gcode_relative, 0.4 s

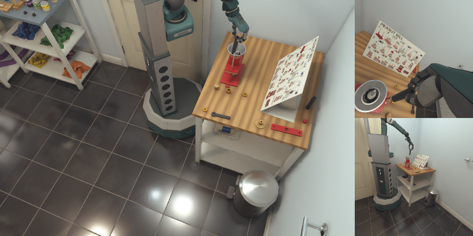R 242 -383 1131, -6 12 -99, 40 -91 -14, 13, tips 15 31 124, 24 59 125, 6 60 125. Base. Camera -406 -1247 2125, 16 49 -86, 92 -40 -6

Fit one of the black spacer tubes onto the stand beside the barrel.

G91 G1 X-0.2 Y2.6 Z-5.5 A0.0 B0.0 C0.0 S0.4
